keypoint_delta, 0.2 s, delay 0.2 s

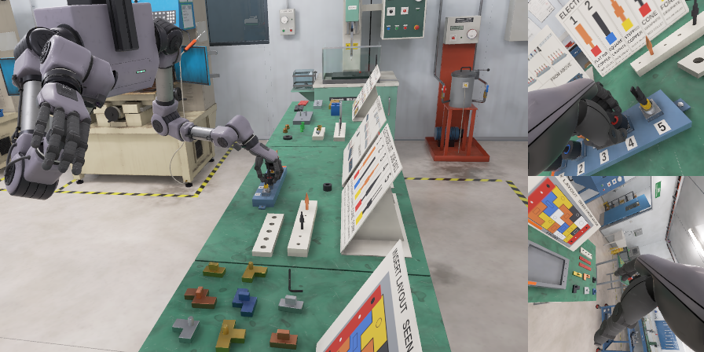R -349 222 645, -28 82 -50, 69 -19 -70, 96, tips 15 -12 123, 26 105 124, 5 106 125, -16 106 122, -40 102 103. L -18 600 1446, 0 100 -1, -99 0 15, 29, tips 15 -26 124, 22 -69 125, 5 -71 125, -11 -40 66, -27 -37 59. Base. Camera 666, -2 38 93, 100 6 0

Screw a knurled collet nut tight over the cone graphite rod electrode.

R500501501500499500500500500 L501500501529500519472501487t501485496i499507498m500508497r500500497l500500498 B500500500
